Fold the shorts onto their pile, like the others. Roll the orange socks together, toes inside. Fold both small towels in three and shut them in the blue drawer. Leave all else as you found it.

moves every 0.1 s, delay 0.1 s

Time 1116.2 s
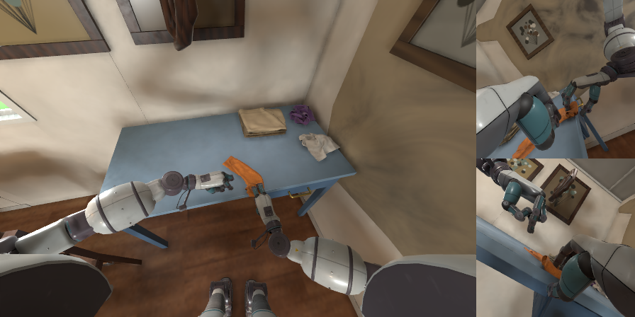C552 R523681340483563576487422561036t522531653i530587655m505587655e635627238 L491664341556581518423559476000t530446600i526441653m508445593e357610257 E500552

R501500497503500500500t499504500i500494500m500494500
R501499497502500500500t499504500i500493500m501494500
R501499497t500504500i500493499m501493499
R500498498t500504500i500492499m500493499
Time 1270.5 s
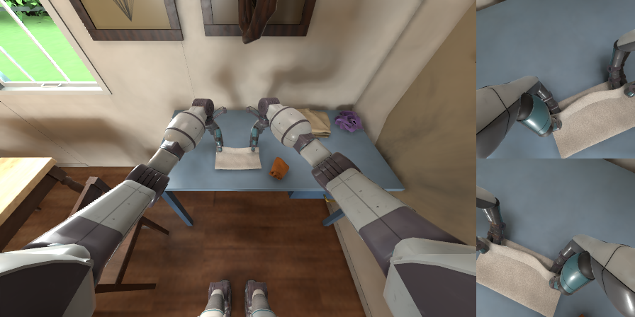C552 R522670407482570431497570571009t522543653i529573654m506572655e581608322 L475670405523570432502430429009t521456653i530426655m506428654e424617316 E500552

R499497505506500500500t499498500i500501501m500502500 L499498505506500500500t500502500i500499500m500498500
R499498510509500500500t499495500i500504500m500505500 L499498510509500500500t500505501i500497501m500494500
R500498514511500501500t500499500i500501500m500501500 L499498513512500500500t500503500m500497500
R500498515513500501500t500496500i500504500m500504500 L499497515514500500500t500506500i500496500m500494500
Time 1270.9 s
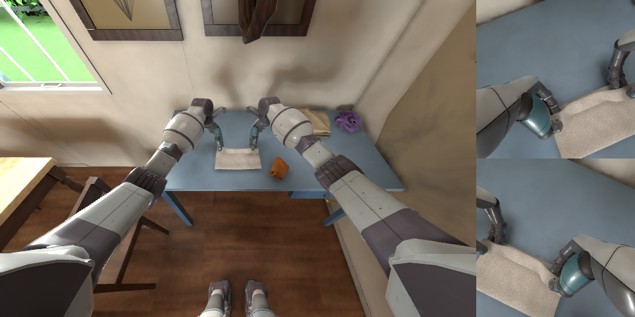C552 R522669410482576438497563578017t521539653i530576655m506576655e583609320 L475669408523576440503437422016t522460653i530423655m506424654e422618314 E500552

R500497514515501501500t500499500i500501500m500501500 L499497515514500501500t500501500i500499500m500499500
R500496512515501501500t500496500i500504500m500505500e516505489 L500496512514500501500t500504500i500497500m500497500
R501493510515500501500t500499500i500501500m500501500e518505489 L500493510515500500500t500502500
R501488509516500500500t500496500i500504500m500504500 L500488508516500500500t500505500i500495500m500495500
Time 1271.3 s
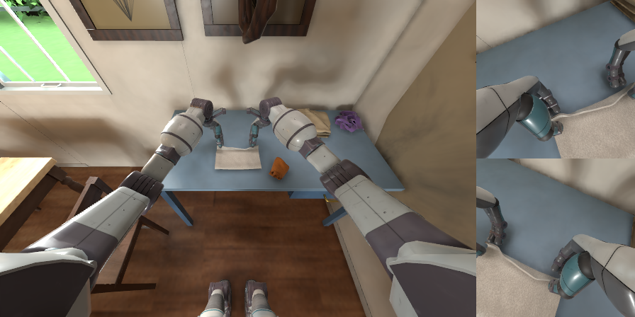C552 R522668416480587454497546589023t521537653i530579655m506580655e588612317 L474668415522587455503454411023t522464653i530420655m506420654e419620311 E500552

R500484508517500500500t500499500i500501500m500501500 L500485508517500500500t500501500i500499500m500499500
R500480507518500501500t500495500i500504500m500504500 L500481507518500500500t500504500i500496500m500496500
R500479506517500501500t500493500i500506500m500507500 L501478507517500500500t500506500i500494500m500494500
R501487503511500501500t500490500i500510500m500510500 L501487503511499500500t500509500i500491500m500491500
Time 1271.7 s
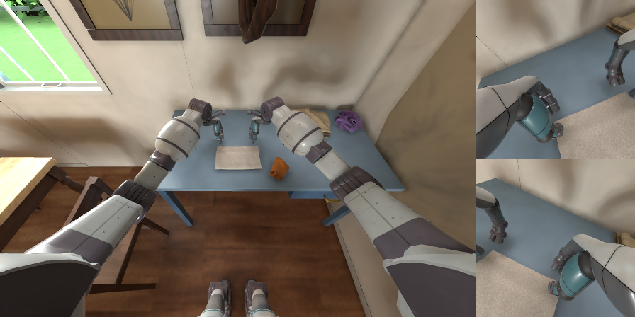C552 R522662420480594473496527596027t521534653i530582655m506582655e595614312 L474663419522594474503473404029t521467653i530417655m506417654e414624305 E500552

Rt500491500i500509500m500509500 Lt500508500i500492500m500492500
hold
R499501501 Lt500503500
L500499501
